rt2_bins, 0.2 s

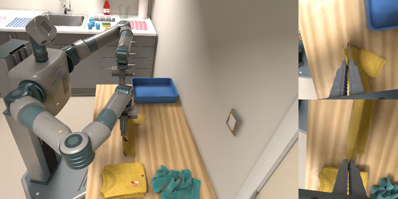R 517 -137 961, 0 0 -100, 96 28 0, 4. L 411 237 961, 0 0 -100, 96 28 0, 6. Base. Camera 704 -914 1798, -7 79 -61, 98 16 8

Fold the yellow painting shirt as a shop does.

0 129 128 125 128 128 128 248 129 128 126 128 128 128 246 128 128 128
